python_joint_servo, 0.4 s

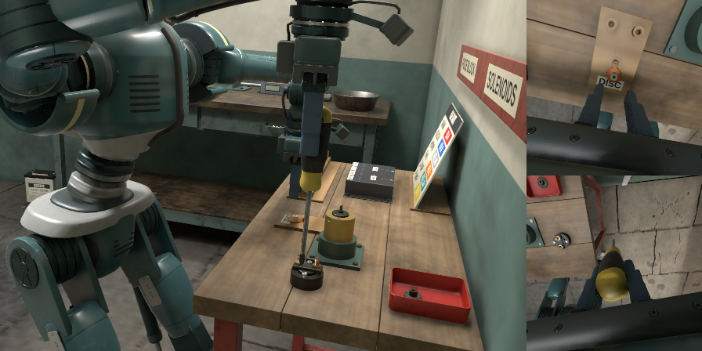R joints 111 39 -90 83 -74 105 -154, 500 -215 293, 0 1 -100, 33 -94 -1, 29. L joints 82 58 -89 133 -96 89 -92, 324 197 82, -1 0 -100, 22 -98 0, 30. Torso joints 408. Base. Camera 705 -766 428, -41 86 -30, 89 45 6
right.servo_j([1.945, 0.683, -1.568, 1.440, -1.298, 1.837, -2.684])
right.gripper.move(0.029)
left.servo_j([1.433, 1.011, -1.549, 2.320, -1.676, 1.554, -1.614])
left.gripper.move(0.030)
torso.move(0.408)
base.move(0.000, 0.000, 0.000)

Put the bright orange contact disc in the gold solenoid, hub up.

right.gripper.move(0.000)
left.servo_j([1.383, 1.008, -1.582, 2.308, -1.746, 1.516, -1.618])
